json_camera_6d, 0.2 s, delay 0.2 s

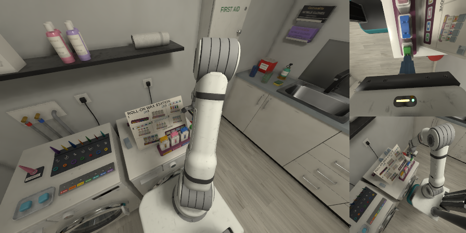R 134 40 816, 1 70 71, -47 -63 62, 0. Base. Camera 787, 0 -70 -71
{"arm": {"position": [0.134, 0.040, 0.816], "rotation": [-0.881, 0.342, -0.327, -0.473, -0.627, 0.619], "gripper": 0.000}, "base": [0.000, 0.000, 0.000]}

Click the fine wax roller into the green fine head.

{"arm": {"position": [0.134, 0.051, 0.826], "rotation": [-0.881, 0.341, -0.328, -0.473, -0.626, 0.620], "gripper": 0.000}, "base": [0.000, 0.000, 0.000]}
